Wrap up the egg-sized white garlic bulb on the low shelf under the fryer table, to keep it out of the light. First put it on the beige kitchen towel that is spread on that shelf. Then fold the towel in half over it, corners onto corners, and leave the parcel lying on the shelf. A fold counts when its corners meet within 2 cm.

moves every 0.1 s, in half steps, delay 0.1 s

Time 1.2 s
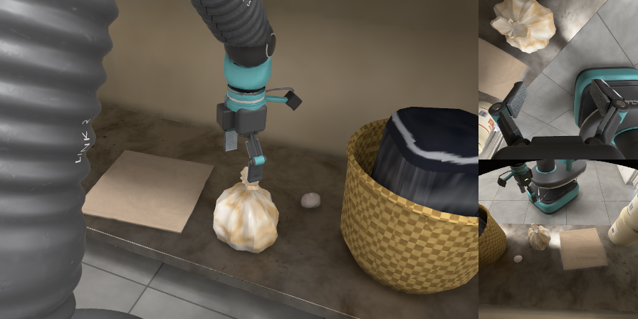C535 R511607400500600500542500409096e479491330

hold
R500506500
R500520500e500518500
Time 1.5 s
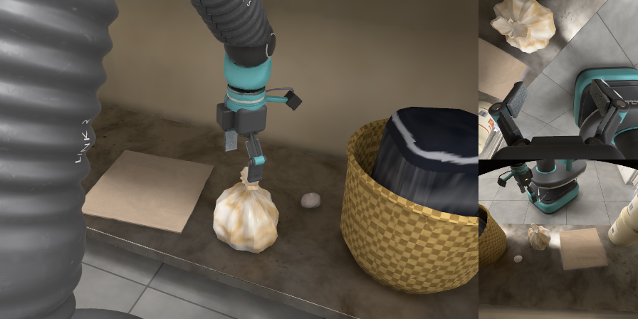C535 R511608400500600500542500409096e479491330

R500536500e500536500
R500544500e500544500
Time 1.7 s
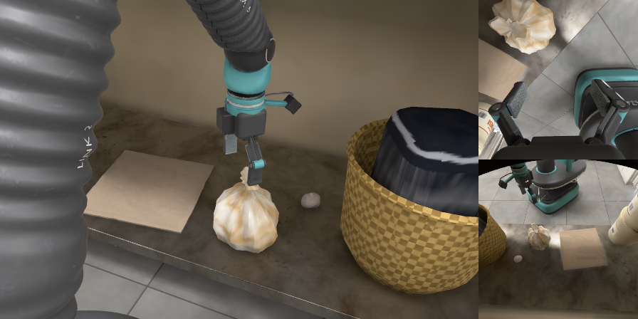C535 R511612400500600500542500409096e479495330

R500542500e500542500
R500536500e499540496
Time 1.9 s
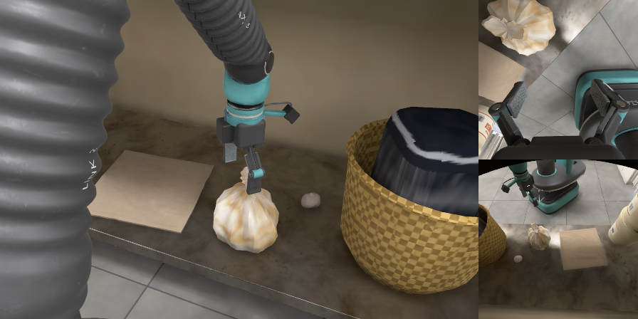C535 R511617400500600500542500409096e479500330

R499520498e498526494
hold
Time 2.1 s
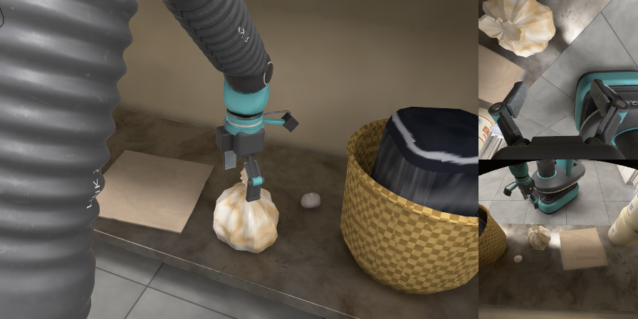C535 R511619399500600500542500409096e479503330

hold
hold
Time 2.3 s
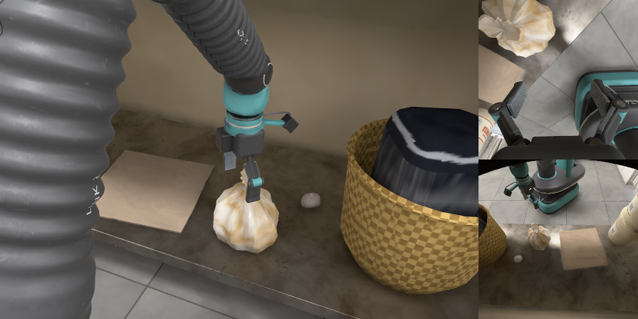C535 R511619400500600500542500409096e479503329

hold
R521512501503502497500
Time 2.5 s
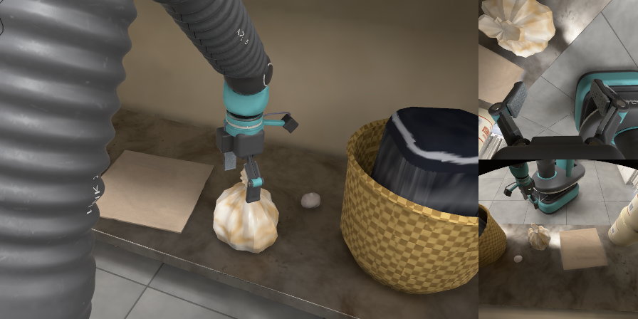C535 R511619400500600500542500409096e479503329

R544526502507504494500
R563538503509504494500
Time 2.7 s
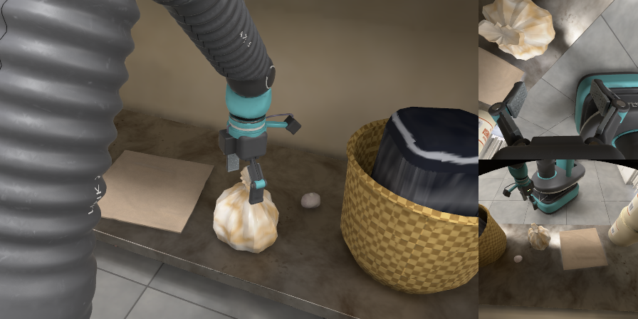C535 R516622400502600502540501409096e481504331

R577544508510506491497
R587550514513508488500
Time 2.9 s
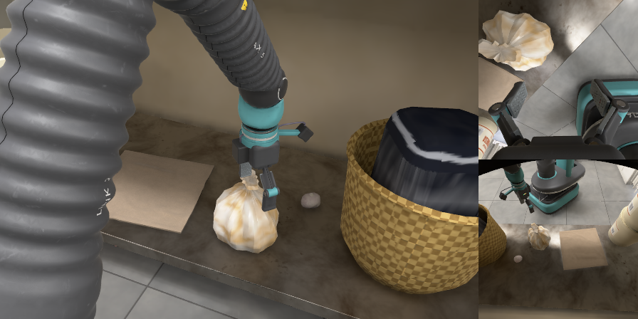C535 R524627401505600505539503408096e485506333

R591550523515508486495
R589548536515508486500
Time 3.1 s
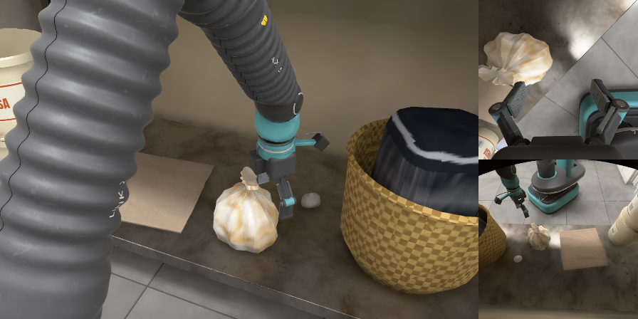C535 R536633404511599512535507407091e490509337

R584544550513508486500
R576536566506510492500
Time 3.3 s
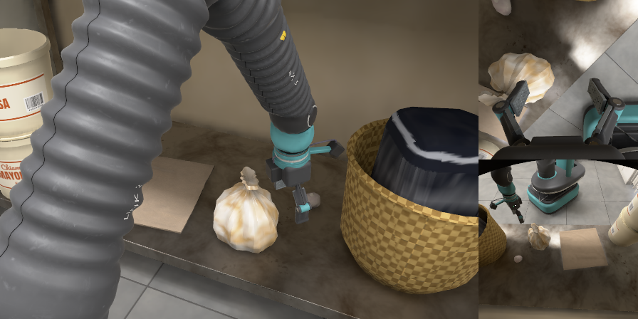C535 R542637408514598514534509406091e495514341

R565526580498514499495
R550516592493514504500
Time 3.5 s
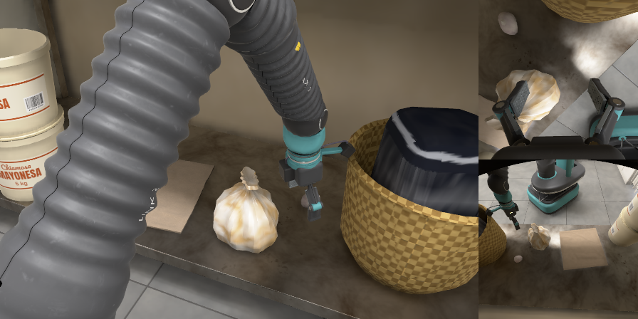C535 R549640416515598513529508405086e500520348

R538510600493512504500
R528506604493512504500
